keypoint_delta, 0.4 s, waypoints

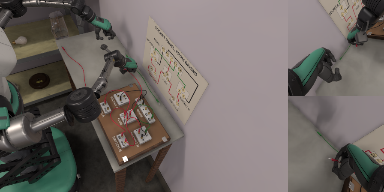R -7 870 769, 0 100 2, 75 -2 66, 0, tips 17 37 106, 19 54 108, 7 44 65, -10 41 58, -21 40 52. L -132 752 886, 9 100 1, -99 9 -6, 12, tips 17 -28 107, 17 -66 108, 6 -44 75, -10 -40 66, -21 -39 59. Base. Camera 900, 8 82 57, 99 -10 0

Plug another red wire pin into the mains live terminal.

R509426461533496464538496472t501506497i501494497m500501498r500500499l500500500 L552495437543497501533489500t500498498i502509497m500500497r500500498l500500498 B500500500
